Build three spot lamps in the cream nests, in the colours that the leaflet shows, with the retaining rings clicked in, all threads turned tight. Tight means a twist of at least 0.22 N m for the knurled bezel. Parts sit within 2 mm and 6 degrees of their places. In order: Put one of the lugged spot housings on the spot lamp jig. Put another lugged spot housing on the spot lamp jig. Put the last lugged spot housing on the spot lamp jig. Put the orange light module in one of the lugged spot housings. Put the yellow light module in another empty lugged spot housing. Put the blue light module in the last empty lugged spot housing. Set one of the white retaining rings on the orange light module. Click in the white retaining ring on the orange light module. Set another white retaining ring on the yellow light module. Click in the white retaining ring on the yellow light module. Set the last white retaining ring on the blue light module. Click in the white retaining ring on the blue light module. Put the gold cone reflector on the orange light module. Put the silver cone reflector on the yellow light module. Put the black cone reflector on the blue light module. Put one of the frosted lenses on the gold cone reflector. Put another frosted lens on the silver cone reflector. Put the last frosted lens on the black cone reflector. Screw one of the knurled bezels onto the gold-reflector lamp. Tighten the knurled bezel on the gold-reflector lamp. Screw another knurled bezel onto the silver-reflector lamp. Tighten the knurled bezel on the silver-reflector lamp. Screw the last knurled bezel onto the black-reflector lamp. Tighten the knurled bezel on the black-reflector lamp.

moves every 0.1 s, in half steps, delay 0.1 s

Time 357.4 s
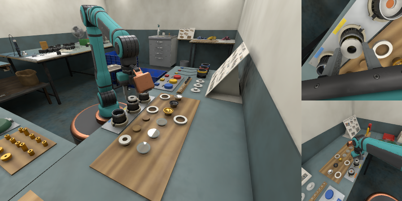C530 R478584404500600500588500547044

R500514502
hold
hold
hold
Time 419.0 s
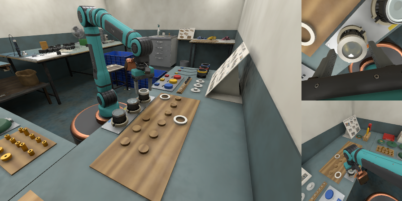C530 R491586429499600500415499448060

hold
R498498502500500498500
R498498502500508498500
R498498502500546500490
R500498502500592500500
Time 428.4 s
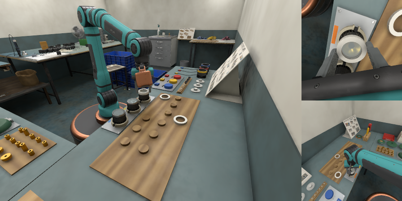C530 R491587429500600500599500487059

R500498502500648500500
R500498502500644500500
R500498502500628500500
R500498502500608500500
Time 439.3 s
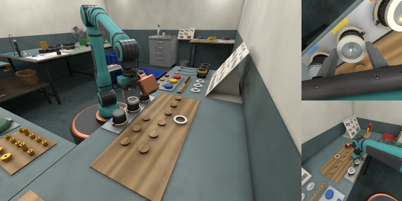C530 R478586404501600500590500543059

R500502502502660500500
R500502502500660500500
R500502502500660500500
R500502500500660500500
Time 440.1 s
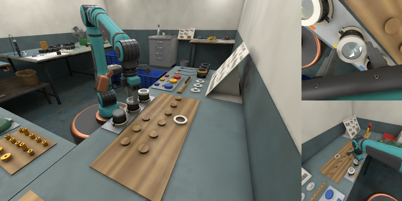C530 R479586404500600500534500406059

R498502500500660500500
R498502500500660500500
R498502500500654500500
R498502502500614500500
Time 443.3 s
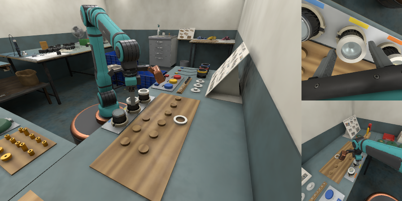C530 R478587404500600500463500593069

R498498502502342500500
R498498502502340500500
R500496502502340500500
R500496502500340500500
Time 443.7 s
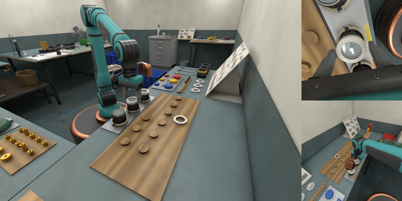C530 R478587404500600500406500535069

R500496502500350500500
R498498502500388500500
hold
hold
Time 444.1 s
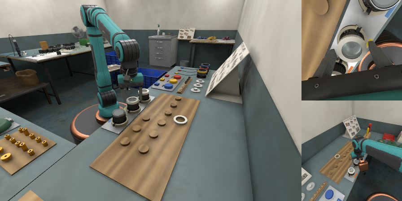C530 R478587404500600500405500469069

hold
hold
hold
R500496502498500500483
hold
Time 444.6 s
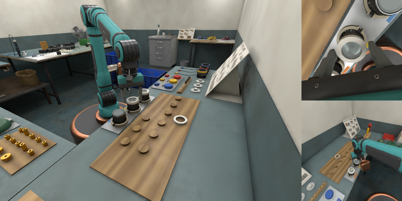C530 R478587404500600500406500466069

hold
hold
R498498502500508500500
R498498502500546500492
R500498502500592500500
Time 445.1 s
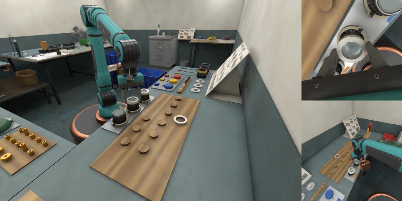C530 R478587404500600500405500467059

R500498502500630500500
R500498502500648500500
R498498502500654500500
R498498502500658500500
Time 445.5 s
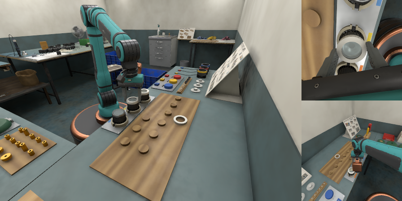C530 R479587404499600500405499530059

R497498504500658500500
R497498504498660500500
R497498504498658500500
R497498504498658500500
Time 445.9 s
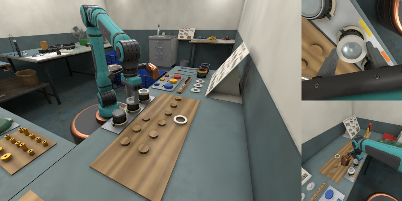C530 R479587404500600500458499591059

R498498502500658500500
R500498502500660500500
R500498502500660500500
R499498504500660500500
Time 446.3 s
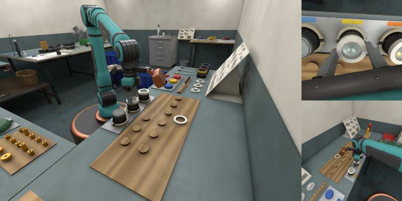C530 R479587404500600501539499592059

R497498504498658500500
R497498504498658500500
R497498504500658500500
R500498502500660500500
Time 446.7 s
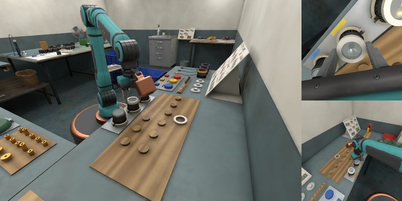C530 R478587404501600500595499533059

R500498502500660500500
R500498502500660500500
R500498502500658500500
R500498502500658500500
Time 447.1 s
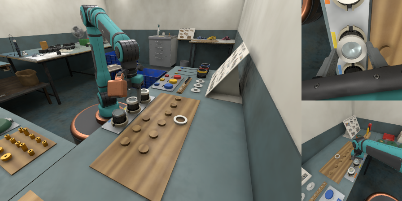C530 R478587404501600499587499451059

R500498502502658500500
R500498502502658500500
R500498502502658500500
R500498502500660500500
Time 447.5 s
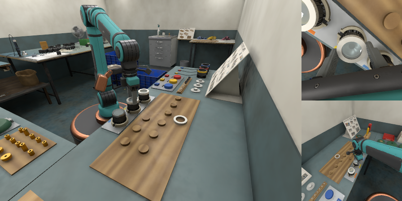C530 R478587404500600499523499403059

R498498502500660500500
R498498502500652500500
R498498502500612500500
R498498502502566500510
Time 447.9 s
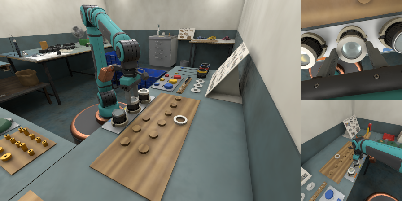C530 R478587404500600499444499417059

hold
hold
R500498502
R500498502498494500500
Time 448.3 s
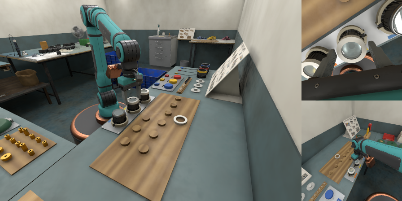C530 R478587404499600500429500430069

R500498502498454500500
R500498502500408500500
R498496502500370500500
R498496502500350500500
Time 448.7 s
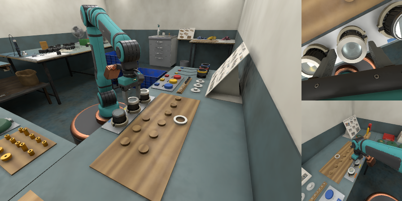C530 R479587404499600500449500414069

R498496502500344498500
R499496504500342500500
R499498504500344500500
R500498502498346500500
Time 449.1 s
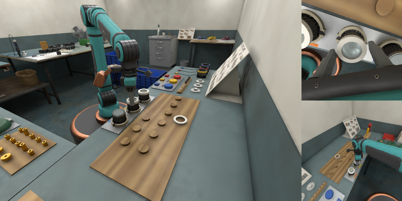C530 R478587404500600500527500404069

R498498502498346498500
R498498502498348498500
R498496502500346498500
R498496502500346500500
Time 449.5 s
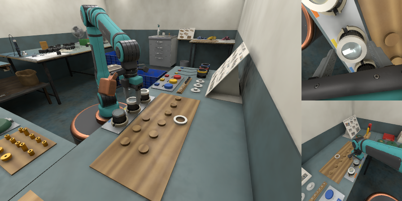C530 R478587404500600500589500453069

R500496502500342500500
R500498502498342500500
R499498504500342498500
R497498504500342498500
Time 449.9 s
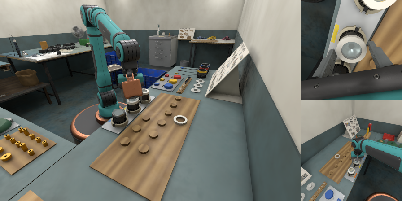C530 R479587404500600500594500534069

R498496502500342498500
R498496502500340498500
R498496502500340498500
R498498502500340500500
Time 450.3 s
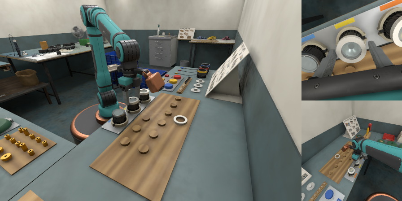C530 R479587404500600500538500592069

R498498502500342500500
R498498502500342500500
R498496502502342500500
R498496502502342500500
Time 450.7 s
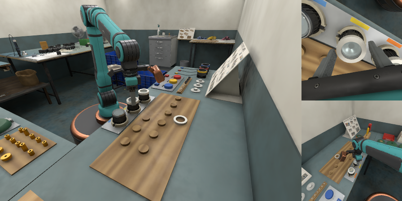C530 R478587404500600500457500590069

R500496502502342500500
R500498502500344500500
R500498502500378500500
R498498502500424500500
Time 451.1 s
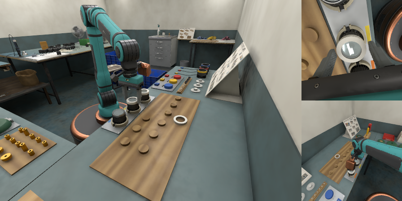C530 R478587404500600500404500529069

hold
hold
hold
hold
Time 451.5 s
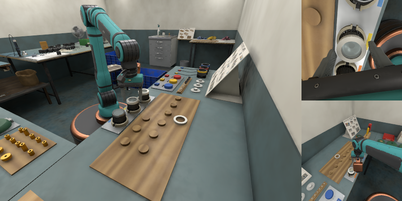C530 R478587404500600500400500506069

R500498502500500500483
hold
hold
hold
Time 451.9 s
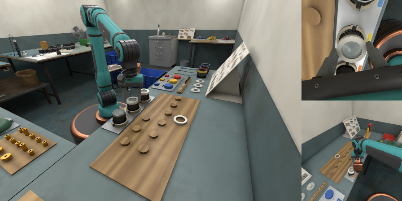C530 R478587404500600500400500506059

R500498502500502500500
R500498502500534500490
R500498502500576500500
R498498502500616500500
R498498502500636500500
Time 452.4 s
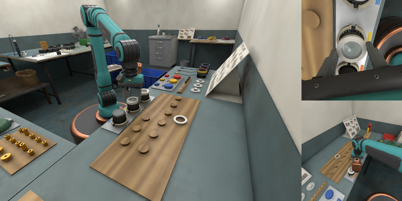C530 R479587404499600501404499526059

R498498502498644500500
R498498502498646500500
R498498502498646500500
R498498502500646500500
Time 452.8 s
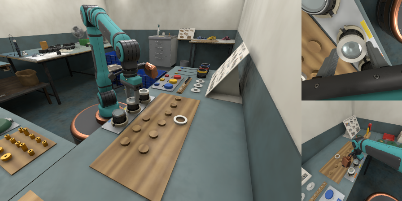C530 R479587404500600501447499585059

R498498502500646500500
R498498502500648500500
R497498504500648500500
R497498504500648500500
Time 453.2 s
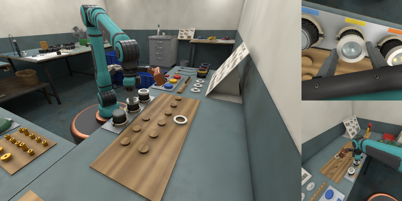C530 R479587404500600501522499598059

R499498504500646500500
R499498504500646502500
R499498504500646502500
R499498504500648500500
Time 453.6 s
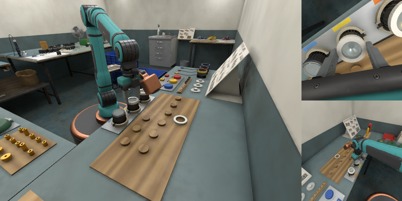C530 R478587404501600500584500555059

R499498504500648500500
R500498502500648500500
R500498502502646500500
R500498502502646500500
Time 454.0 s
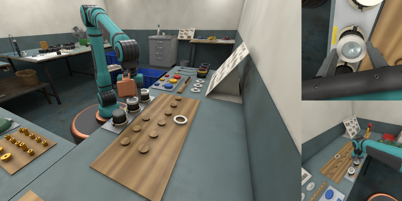C530 R478587404500600499598499480059

R500498502502646500500
R499498504500646500500
R499498504500632500500
R500498502500612500500
